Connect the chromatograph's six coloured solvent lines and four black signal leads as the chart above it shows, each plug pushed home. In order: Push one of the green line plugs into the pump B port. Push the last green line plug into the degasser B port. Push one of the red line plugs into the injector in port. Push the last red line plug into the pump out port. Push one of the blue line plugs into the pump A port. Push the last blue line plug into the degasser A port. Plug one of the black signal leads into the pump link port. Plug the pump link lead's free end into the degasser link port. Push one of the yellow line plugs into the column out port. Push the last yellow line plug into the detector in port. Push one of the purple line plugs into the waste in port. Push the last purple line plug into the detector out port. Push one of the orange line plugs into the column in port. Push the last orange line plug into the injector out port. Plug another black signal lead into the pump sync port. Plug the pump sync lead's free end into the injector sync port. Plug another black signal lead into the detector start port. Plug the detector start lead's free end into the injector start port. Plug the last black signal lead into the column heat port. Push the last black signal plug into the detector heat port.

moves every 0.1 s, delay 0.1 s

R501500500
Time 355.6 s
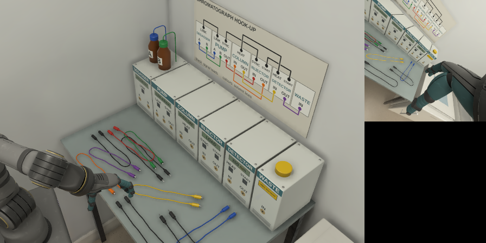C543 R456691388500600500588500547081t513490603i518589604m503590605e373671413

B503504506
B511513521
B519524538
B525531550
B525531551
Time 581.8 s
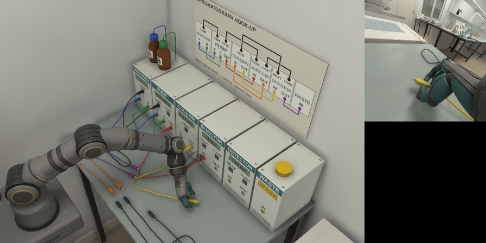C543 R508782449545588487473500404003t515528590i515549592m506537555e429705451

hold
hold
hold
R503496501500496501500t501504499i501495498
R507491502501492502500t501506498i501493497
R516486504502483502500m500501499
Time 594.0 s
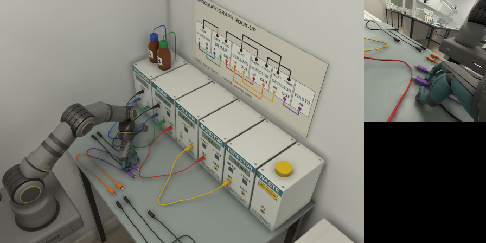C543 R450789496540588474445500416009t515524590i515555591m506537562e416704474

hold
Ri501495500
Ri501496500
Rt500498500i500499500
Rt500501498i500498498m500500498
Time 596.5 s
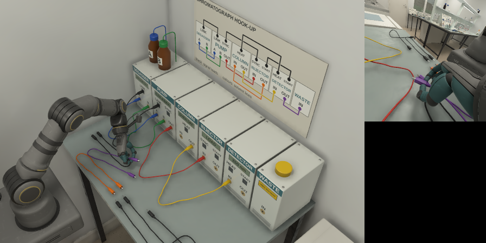C543 R451777495546588492476504403003t515529590i515549591m506538553e409691466

R506486491502468498500
R508487488501469498500
R509489487499469499500t501507497i501493496m500500499
R509491486498468499500t501506498i501494497
R510492486497467499500
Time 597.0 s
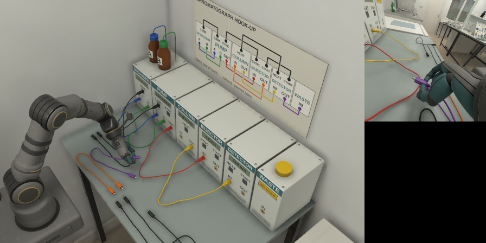C543 R454773492547587514519505402003t515529590i515549591m506538553e400681457

R510494487496468500500
R509496488495470500500
R507497490496476501500
R505498493497483500500
hold
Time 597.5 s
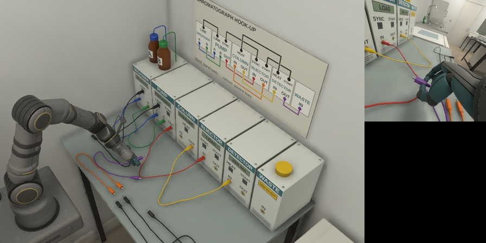C543 R456771488540588525553501415003t515529590i515549591m506538552e393676450

R502499498499495500500
hold
R501500499
hold
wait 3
R501500500
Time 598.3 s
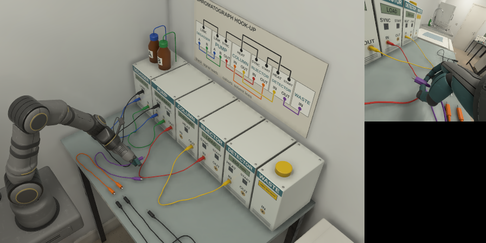C543 R457771488539588526556500417003t515529590i515549591m506538552e392675449

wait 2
R501500499 B500496500
B500486500
B500470500
B500456500
B501446500
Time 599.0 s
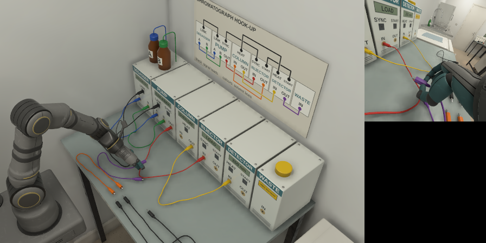C543 R463771479539588526556500417003t515529590i515549591m506538552e399675440

B501441500
B500441500
B500447500
B500457500
B501471500
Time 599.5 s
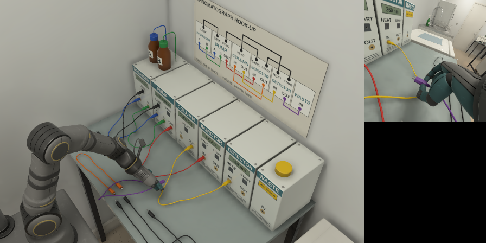C543 R481771457539588526556500417003t515529590i515549591m506538552e416675419

hold
hold
hold
hold
hold
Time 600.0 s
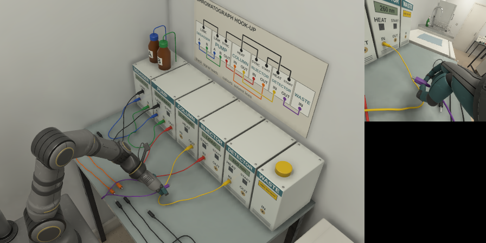C543 R483771455539588526556500417003t515529590i515549591m506538552e418675416

hold
hold
hold
R503500495
R506500489499500501500
R511500480497501501500
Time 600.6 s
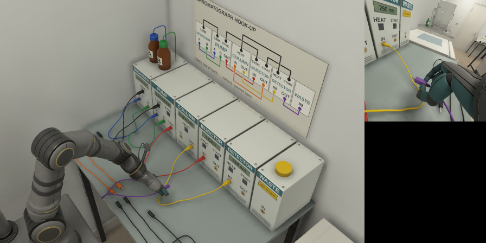C543 R483771454539588526556500417003t515529590i515549591m506538552e418675416

R516500471496503502500
R522500459495507503500
R527500450495510503500
R531501444496512503500
R532501441497513503500
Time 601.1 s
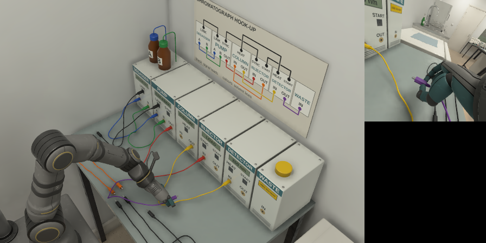C543 R492771439537591518549497413003t515529590i515549591m506538552e420675413

R533502440498514503500
R533501440499514503500
R534502440500514502500
R535501440501513502500
R536501441501513501500
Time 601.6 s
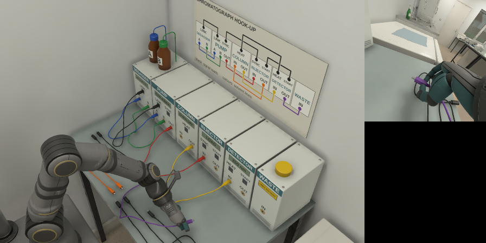C543 R505772416536593510533497406003t515529590i515549591m506538552e426677410

R537500441502512500500
R538500442502511499500t501507497i501493497
R539501444503510498500t501508496i502492496
R542501446503509497500t501509495i502491495
R546500450504508496500t501511495i502490494
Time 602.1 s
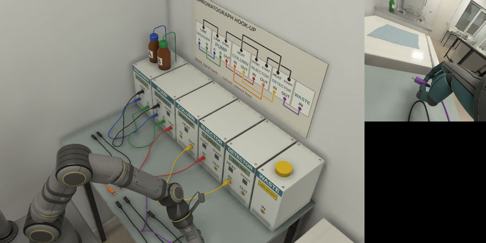C543 R520773395538592508518501402002t515529590i516549591m506538552e435681405

R551500457504506495500t501512494i501488493
R555500468504504494500t502513494i502487493
R556499490504499493500
R552499514503493494500t502513493i499487492
R540499538501487496500i501488492
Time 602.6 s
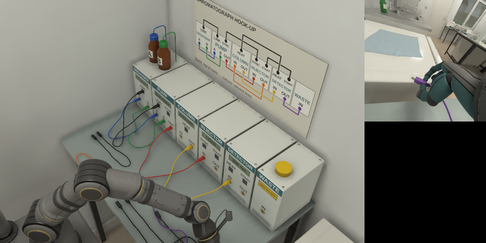C543 R540773385544589511515505401002t515529590i516548591m506538552e446690401

R528499555499483499500
R518500564497480500500
R514501567497480501500
R516504566498480500500t502509496i502492496
R521507563499482499500t501505498i501495498
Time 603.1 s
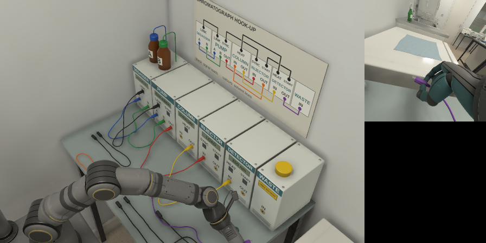C543 R549773408541589519538503408002t516529590i516548591m506538552e450694406

R525509555500484498500
R526508545500487498500t501507497i501493496
R524506534500490498500t501509496i501491495
R521504525499492498500t501510495i502490494
R516503517499494498500t501511494i502489493
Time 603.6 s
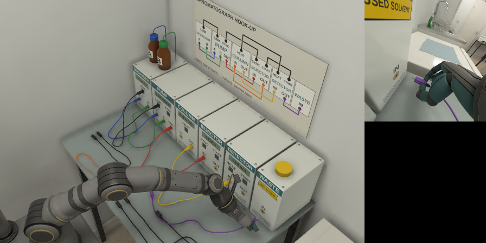C543 R557776425538589525553501416002t516529590i516549592m506538552e456703411

R512502510t501510495i502490494
R507500506t501508496i500491495
Rt501505498i500494497
Ri498494497
hold
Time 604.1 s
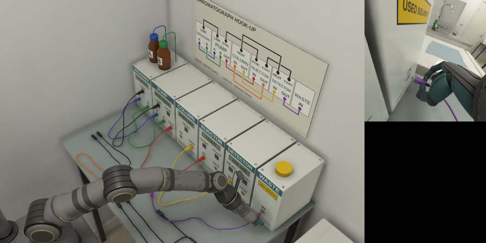C543 R560776428539588526556500417003t516528590i516549592m506538552e457706412

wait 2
R500500499
hold
R500500500500497500500
R500499501500493501500
R500498501499492502500
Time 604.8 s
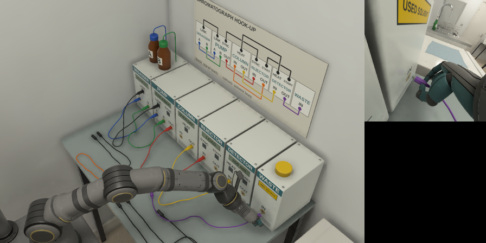C543 R560776428538588527557500418003t516528590i515549591m506538552e457706411

R500499501
R501499502
R503500502
R503500502
R503500502
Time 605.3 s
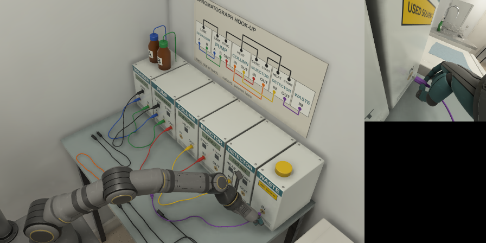C543 R561776429535589528562500422003t516528590i515549591m506538552e458706410

R503499502
R503500503
hold
R502499502
hold
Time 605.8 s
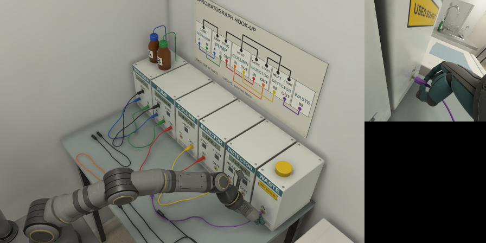C543 R562776429535589528562500422003t516528590i515549591m506538552e458707410

Rt500507497
Rt501509497i502492496
Rt501510496i502491495
Rt501512494i502489493
R501500501502500498500t502517491i503484489m500500501
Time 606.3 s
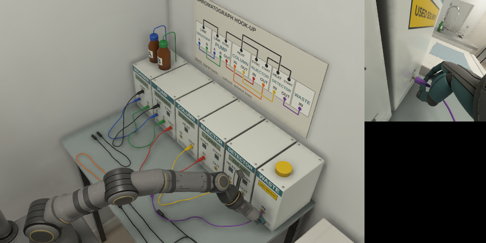C543 R562776429535589528562500422002t515529590i516549592m506538552e458707410

R500500501503500496500t503519489i503482487
R500500502504500495500i501481486
R500500501504500495500i503482487
R500501501t503514492i503486491m500500499
R501500502t502510495i502489494
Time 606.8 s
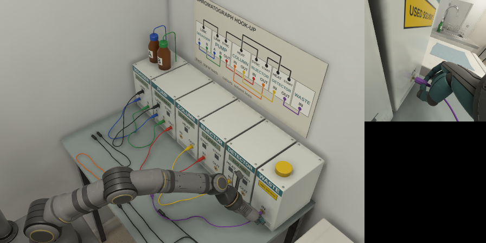C543 R562776430539586532562500421001t515530590i516548591m506538553e457706410

R502499503t502511495
R503499504t502513494i502487492
R504500506t502515492i502485490
R504500507t503517490i503483488
R505500508t503519489i503481487
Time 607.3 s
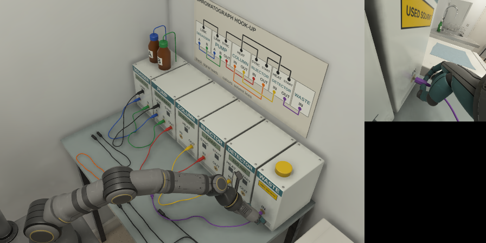C543 R562776430540586532562501421001t515530590i516549592m506538552e458706411

R505500508t504519489
R506500508
R507500509
hold
hold
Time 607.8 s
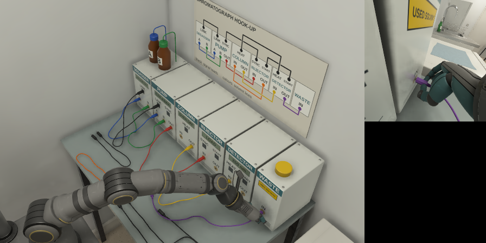C543 R564776431540586532561501421001t514530590i515549591m506538552e458708411

R502500504
R501500502
R500500500
R499500499
R499500499
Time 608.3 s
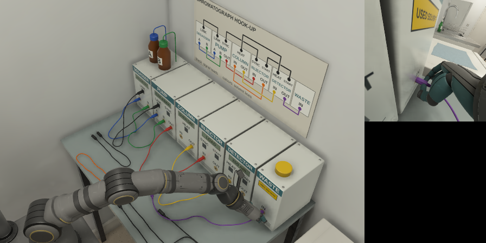C543 R564776431540586532562501421001t515530590i515549591m506538552e458708411

hold
hold
hold
R500499500499500501500t503517490i504483488
R500499500498500502500t501508496i501492495
R500499500497500503500t500499500i500499500
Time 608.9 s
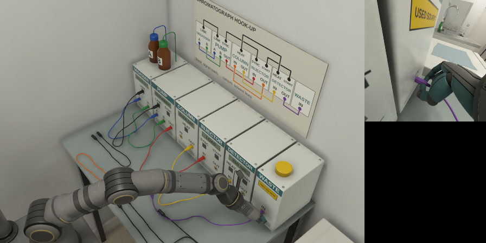C543 R563776431540586532562500422001t516530590i515549591m506538552e458707411

R500499500497500504500i500501500
R499499499t500498500i500501500
R498498498498500503500t500498500i500502500
R495494496498500503500t500496501i500503499
R493491495498500503500t499494501i499506499m500499504
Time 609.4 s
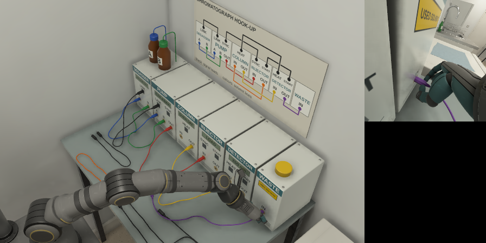C543 R563776431536589529562500422006t515526590i515552592m506538552e459708411

R494492496t499496500i499505500m500499505
Rm500501506
Rm500500505
Rm500500505
hold
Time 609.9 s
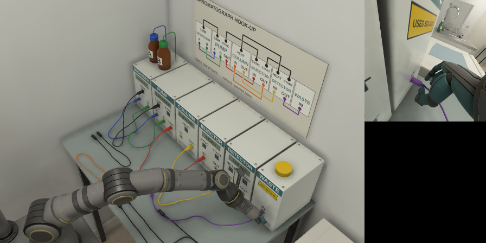C543 R561774429534590528562501421012t514522590i514556592m506537560e458706410

hold
R496498497
R491497494
R482495491500497502500
R473494490500492505500
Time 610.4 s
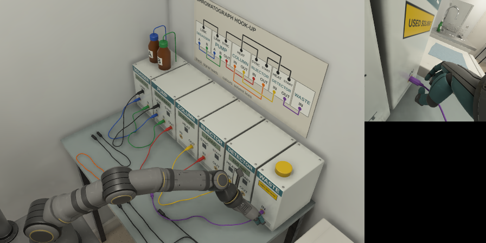C543 R559773428534590528562501422012t514522590i514557592m506537562e456703409

R461493493500483508500
R450493498501475510500
R444494506502468510500
R442495514502463508500
R443496522502461505500
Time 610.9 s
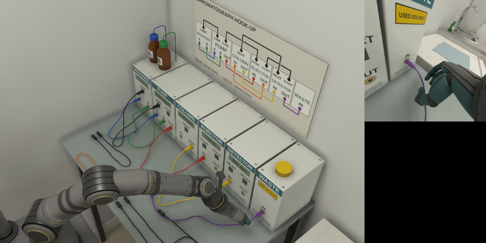C543 R541771428514592536583509444012t514522590i514557592m506537562e446691398

R444497528502460502500
R446499533502460498500
R448500535503460495500
R453501535506462492500
R460501532508465491500
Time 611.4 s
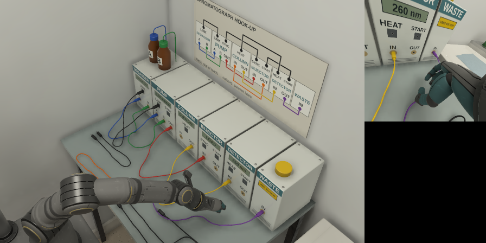C543 R520771439496591541599508493012t514522590i514557592m506537562e438686386

R470500525508474492500
R479499518506483494500
R487498511
hold
R498500503
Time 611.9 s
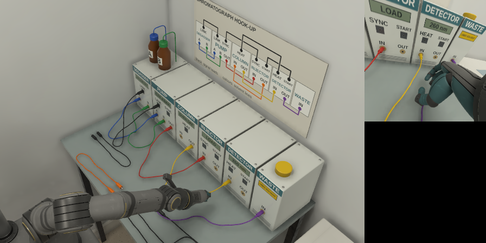C543 R511771446492589546599500516012t514522590i514557592m506537562e437689377

R500500502501499500500
hold
hold
hold
R500500500 B500501500
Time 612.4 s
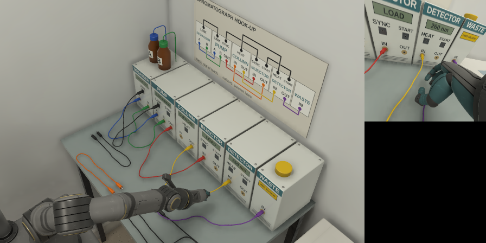C543 R511771446492588546599500517012t514522590i514557592m506537562e437689376

B500509500
B500524500
B500540500
B499550501
B499553501
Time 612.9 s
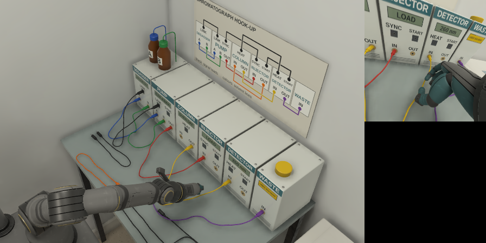C543 R502771458492588546598500517012t514522590i514557592m506537562e428689388

B499549500
B500539500
B500523500
hold
hold
